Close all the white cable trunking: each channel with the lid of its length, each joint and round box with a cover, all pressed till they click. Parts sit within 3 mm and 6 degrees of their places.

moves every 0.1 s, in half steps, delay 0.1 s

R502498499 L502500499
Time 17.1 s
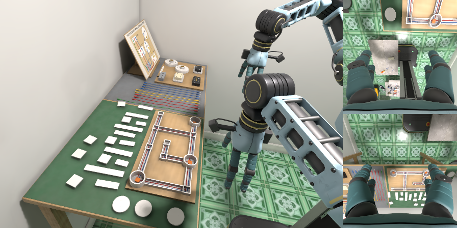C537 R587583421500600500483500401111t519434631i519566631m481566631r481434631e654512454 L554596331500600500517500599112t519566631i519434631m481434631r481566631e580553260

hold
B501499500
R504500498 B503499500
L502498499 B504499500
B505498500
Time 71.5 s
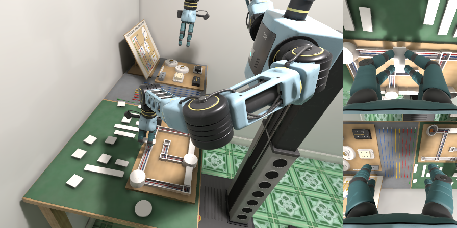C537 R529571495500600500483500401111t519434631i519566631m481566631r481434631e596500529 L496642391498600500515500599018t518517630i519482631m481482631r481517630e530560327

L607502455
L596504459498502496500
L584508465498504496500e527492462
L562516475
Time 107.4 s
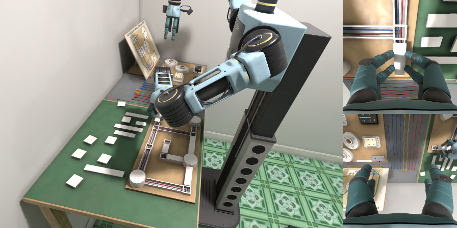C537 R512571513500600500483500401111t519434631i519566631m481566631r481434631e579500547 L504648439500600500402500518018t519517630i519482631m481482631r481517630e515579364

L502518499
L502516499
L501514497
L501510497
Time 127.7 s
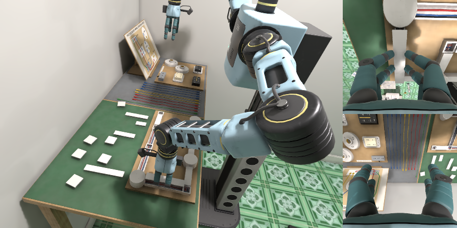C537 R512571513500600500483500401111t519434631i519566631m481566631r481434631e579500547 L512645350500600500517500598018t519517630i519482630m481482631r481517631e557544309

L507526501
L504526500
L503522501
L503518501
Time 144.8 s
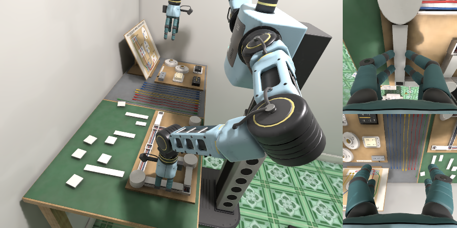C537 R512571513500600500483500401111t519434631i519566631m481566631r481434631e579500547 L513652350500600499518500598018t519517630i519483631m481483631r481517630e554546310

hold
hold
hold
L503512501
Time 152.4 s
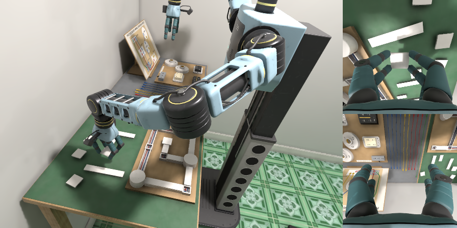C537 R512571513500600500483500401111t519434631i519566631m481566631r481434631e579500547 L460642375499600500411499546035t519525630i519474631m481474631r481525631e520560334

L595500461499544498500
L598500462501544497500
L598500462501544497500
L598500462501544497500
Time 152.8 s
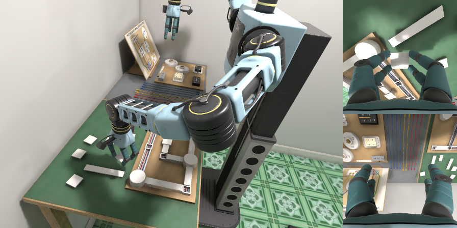C537 R512571513500600500483500401111t519434631i519566631m481566631r481434631e579500547 L476642369499600500427499568035t519525630i519474631m481474631r481525631e530557323

L597502460499544498500
L598500462499544498500
L598500462499544498500
L598500462501544497500
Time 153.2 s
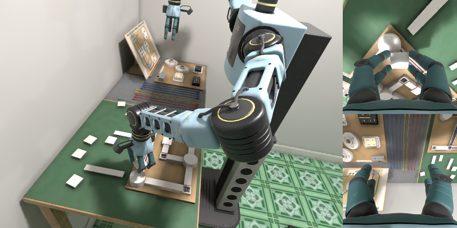C537 R512571513500600500483500401111t519434631i519566631m481566631r481434631e579500547 L492642362499600500448500585035t519525630i519474631m481474631r481525631e542552315

L597500460501544497500
L598500462502544499500
L598500462500544500500
L598500462499544498500
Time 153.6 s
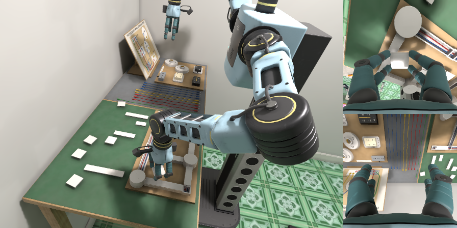C537 R512571513500600500483500401111t519434631i519566631m481566631r481434631e579500547 L509642355499600500472500596035t519525630i519474631m481474631r481525631e555545310

L596500463499542498500e568456490
L585504467499542498500e559464495
L571508472500542500500
L553514480499536498500
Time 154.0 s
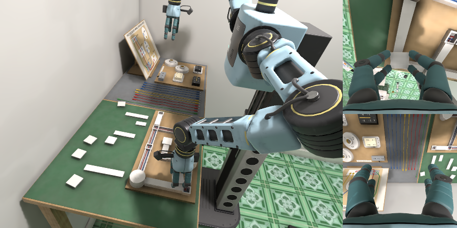C537 R512571513500600500483500401111t519434631i519566631m481566631r481434631e579500547 L526642349499600500499500600035t519525630i519474631m481474631r481525631e567537308

L536518487501528497500
L519514494501516497500
hold
hold
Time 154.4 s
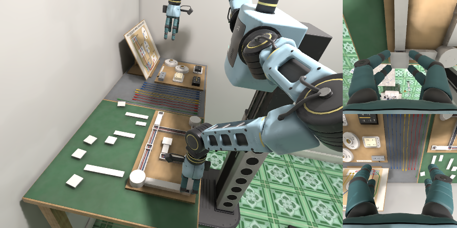C537 R512571513500600500483500401111t519434631i519566631m481566631r481434631e579500547 L533645346500600500517500598035t519525630i519474631m481474631r481525631e570535308

hold
L503504501
L501510502
L500516500500502500500
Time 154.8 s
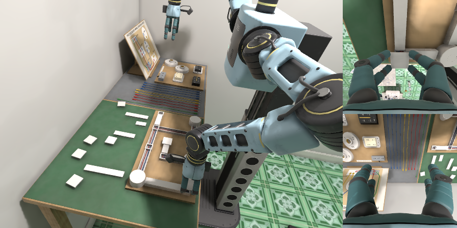C537 R512571513500600500483500401111t519434631i519566631m481566631r481434631e579500547 L533645346500600500518500598035t519525630i519474631m481474631r481525631e570535308

L500520500
L502520499
L503518501
L503516501
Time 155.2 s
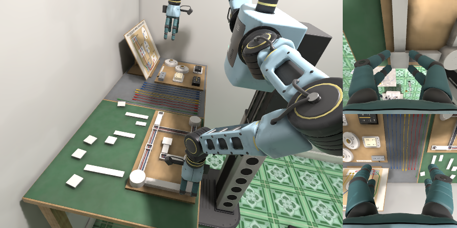C537 R512571513500600500483500401111t519434631i519566631m481566631r481434631e579500547 L533649346500600500519500598035t519525630i519474631m481474631r481525631e567537308

L503514501
L503510501
hold
hold
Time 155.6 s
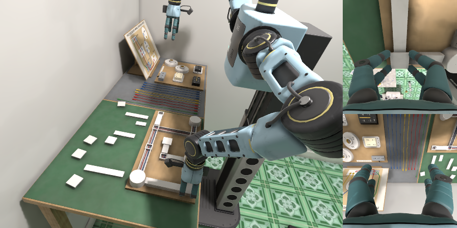C537 R512571513500600500483500401111t519434631i519566631m481566631r481434631e579500547 L533651346500600500519500598035t519525630i519474631m481474631r481525631e566538308

hold
Lt500496499i500507498m500507498r500493498
L502502499t500500501i500500501m500499500r500500501
Lt500502500i500498500m500498500r500502500
L502498499t500504500i500496500m500496500r500504500
L502486499
L502472499t500501501i500505500m500504500r500495500
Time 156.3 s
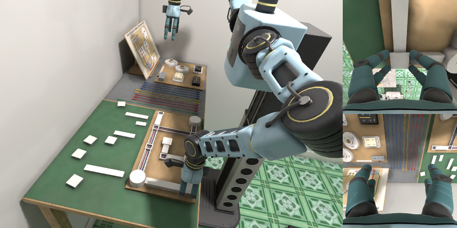C537 R512571513500600500483500401111t519434631i519566631m481566631r481434631e579500547 L533651346500600500519500598040t519527630i519471631m481471631r481528631e566538308

L501472502t500501501i500511500m500510500
L503482501t500498500i500503500m500503500r500497500
L501494502t500493499i500507498m500508498r500492498
L500500500t500495500i500504500m500504500r500495500
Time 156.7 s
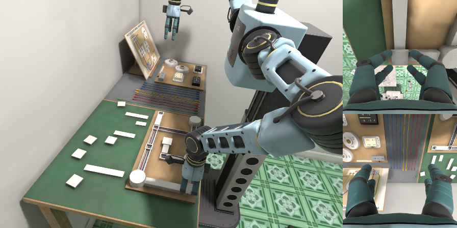C537 R512571513500600500483500401111t519434631i519566631m481566631r481434631e579500547 L533647346500600500519500598035t519528631i519476631m481476631r481524631e568536308

Lt500496500
L502502499t500496501
L503504501t500499500i500502500m500501500r500499500
L503506501t500495499i500508498m500508498r500492498
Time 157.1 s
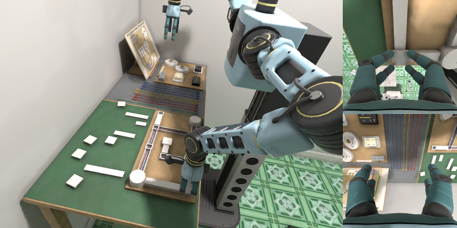C537 R512571513500600500483500401111t519434631i519566631m481566631r481434631e579500547 L533648346500600500519500598024t519521631i519481631m481481631r481519631e568536308

L503512501t500498499i500503499m500502499r500498499
L503516501t500495499i500507498m500506498r500493498
L503520501t500500501i500496501m500496501r500504501
L502526499i500495502m500496502
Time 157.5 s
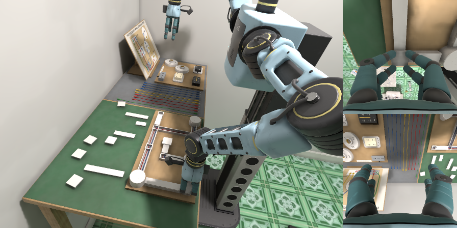C537 R512571513500600500483500401111t519434631i519566631m481566631r481434631e579500547 L533649346500600500519500598017t519518630i519485630m481485629r481515629e567537308

L502526499500500500500i500495502m500494502r500506502
Lt499502501i500494503m500494503r500507503
Li500494503m500493503r500508504
Lt499503501i500494503r500510504
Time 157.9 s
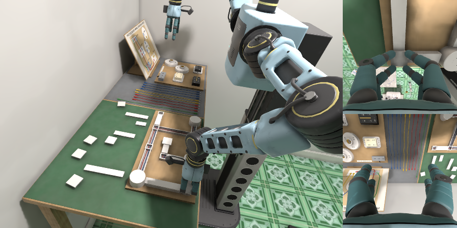C537 R513571514500600500483500401111t519434631i519566631m481566631r481434631e579500547 L533649347499600499519501598017t519517630i519484629m481484629r481514629e566537308

Lt499504501i500493503m500492503r500511504
L500520496t500510501i500486503m500485503r500518504
L498500496t500512501i500484503m500483503r500521504
L494478497t500512501i500483504m500482504r500523504
L479464500t500502500i500484503m500484503r500517502
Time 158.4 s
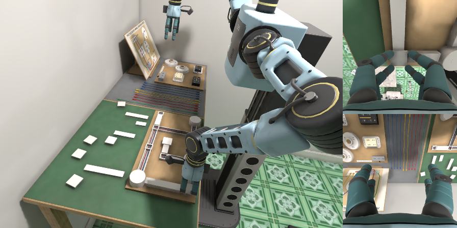C537 R513571514500600500483500401111t519434631i519566631m481566631r481434631e579500547 L533649347500600499519501598034t518527631i519477631m481476631r481525632e566537308

L461458508501498502500t500497500i500498500m500499500r500499499
L436468517i500505499m500506499r500492499
L413482525i500507498m500508498
L395492528i500505499r500495499
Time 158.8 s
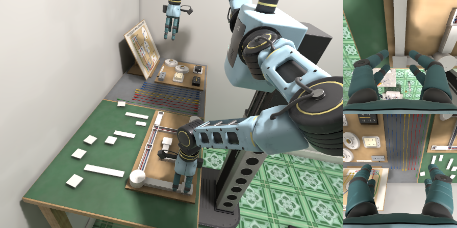C537 R512571513500600500483500401111t519434631i519566631m481566631r481434631e579500547 L525643348499600500518500598039t518526632i519471632m481471632r481529632e567536308

L386496529i500503499
L383498528500498500500
L383498528
L384496530
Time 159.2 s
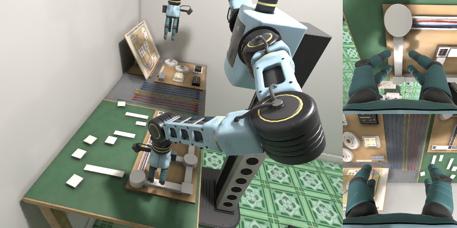C537 R512571513500600500483500401111t519434631i519566631m481566631r481434631e579500547 L504642353500600500517500598035t518525631i519474631m481475631r481525631e555545310

L384496530e418538538
L382498531e418530543
L382498531
L383498528499498503500
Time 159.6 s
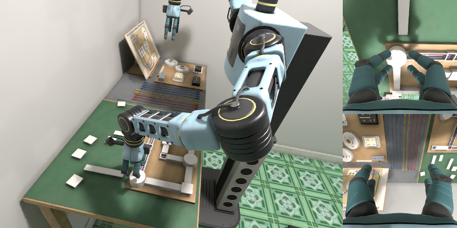C537 R512571513500600500483500401111t519434631i519566631m481566631r481434631e579500547 L484642358501600500517500599034t518525631i519475631m481475631r481525631e540552316

L386498529
L397502525
L414510522
L440518515
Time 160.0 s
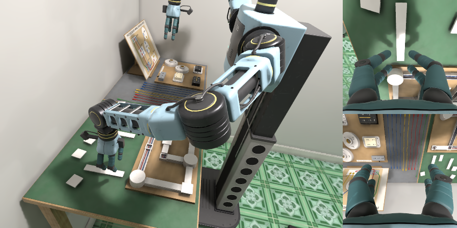C537 R512571513500600500483500401111t519434631i519566631m481566631r481434631e579500547 L464642362501600500516500599034t518525631i519475631m481475631r481525631e526557326

L461524508
L481520503
hold
hold
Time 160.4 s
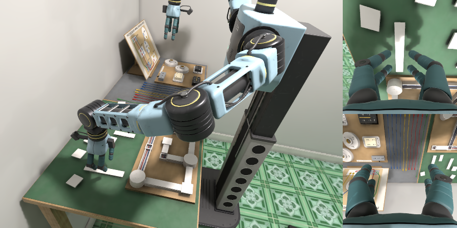C537 R512571513500600500483500401111t519434631i519566631m481566631r481434631e580500547 L456646364500600500516500599034t518525631i519475631m481475631r481525631e520561334

hold
hold
L502524499
L502546499
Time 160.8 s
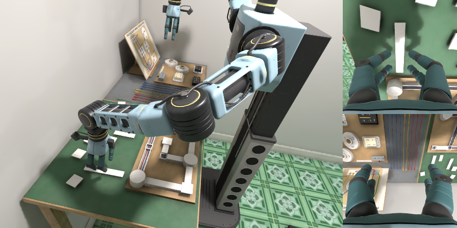C537 R512571513500600500483500401111t519434631i519566631m481566631r481434631e579500547 L456646364500600500516500599034t518525631i519475631m481475631r481525631e520561334

L502556499
L502546499
L503534501
L504524500
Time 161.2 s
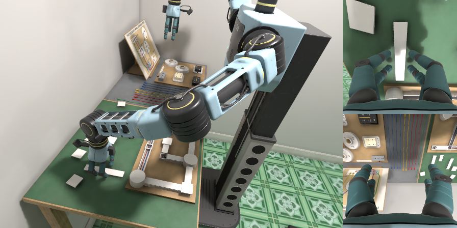C537 R512571513500600500483500401111t519434631i519566631m481566631r481434631e579500547 L456655364500600500516500599034t518525631i519475631m481475631r481525631e519565337

L504514500
hold
L502502499
Lt500495500i500506500m500506500r500495500
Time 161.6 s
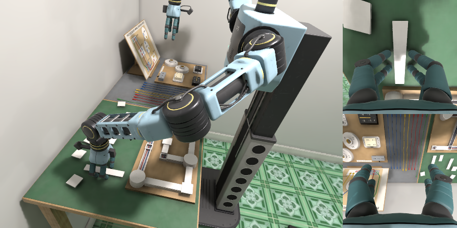C537 R512571513500600500483500401111t519434631i519566631m481566631r481434631e579500547 L456657364500600500516500599034t518525631i519475631m481475631r481525631e519566338

Li500510500m500510500
Lt500494500i500505500m500505500r500495500
Lt500494500i500505500m500505500r500495500
L501502497500498500500t500494500i500503500r500495500
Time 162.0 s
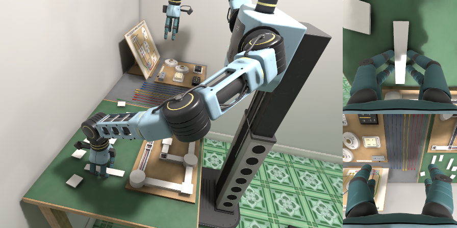C537 R512571513500600500483500401111t519434631i519566631m481566631r481434631e579500547 L456657364499600500516500599023t518521632i519481631m481481631r481521631e519566338

Lt500494498i500508498m500508498r500492498
Lt500485493i500524489m500524489r500478490
Lt500477488i500535480m500534480r500467481
L502500499t500480491i500531483m500531483r500470484
L503486501i500531483
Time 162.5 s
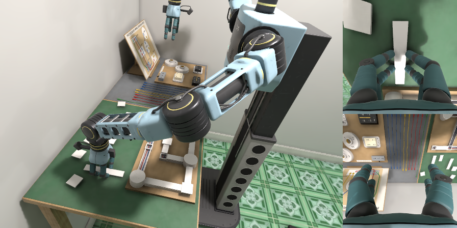C537 R512571513500600500483500401111t519434631i519566631m481566631r481434631e579500547 L456657364500600500515500599019t518518630i519483631m481483631r481518630e519566338

L503470501t500479491i500533481m500533482r500469483
L506444503m500533481
L514428508
L530428522
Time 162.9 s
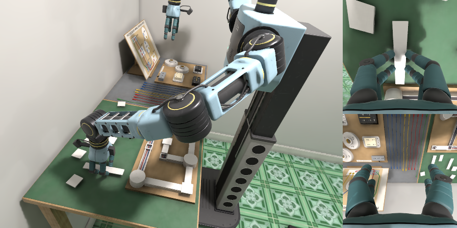C537 R512571513500600500483500401111t519434631i519566631m481566631r481434631e579500547 L456653364499600500515500599018t518518630i519483631m481483631r481518630e520564336

L548440538
L567464555499502498500
L582482567
L595496578
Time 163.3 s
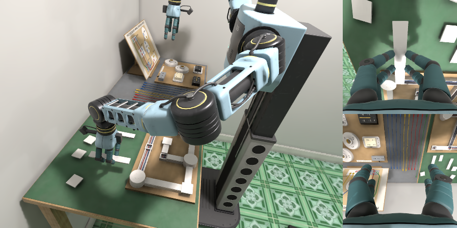C537 R512571513500600500483500401111t519434631i519566631m481566631r481434631e579500547 L463643370499600500516500599018t518518630i519483631m481483630r481518630e523559330

L604500585
L607500587
L607500587
L607500587e490510515
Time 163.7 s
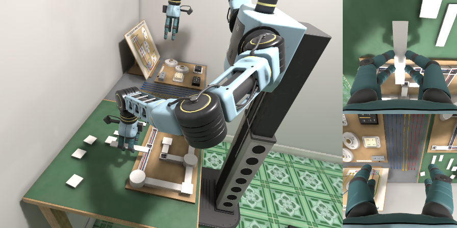C537 R512571513500600500483500401111t519434631i519566631m481566631r481434631e579500547 L480642384499600499516501599018t518518630i519483631m481483630r481518630e525560328

L606500585502502499500
L605500586
L605500586
L605500586
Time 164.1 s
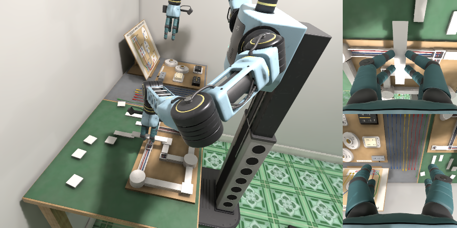C537 R512571513500600500483500401111t519434631i519566631m481566631r481434631e579500547 L498642399499600500517501599018t518518630i519483631m481483630r481518630e523562332

L604500585
L593504574
L579508564
L556514544
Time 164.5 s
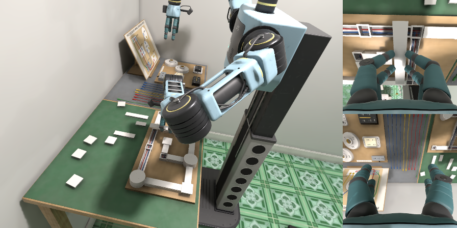C537 R512571513500600500483500401111t519434631i519566631m481566631r481434631e579500547 L516642415499600500517500599018t518518630i519483631m481483630r481518630e519569341

L539518529
L521514514
hold
hold
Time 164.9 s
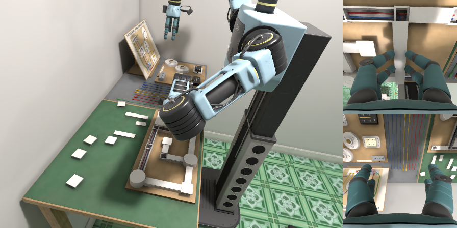C537 R512571513500600500483500401111t519434631i519566631m481566631r481434631e579500547 L523645421499600500517500599018t518518630i519483631m481483630r481518630e518574347

hold
L502500499500502500500
hold
L502504499
L501514497500502500500t500480491
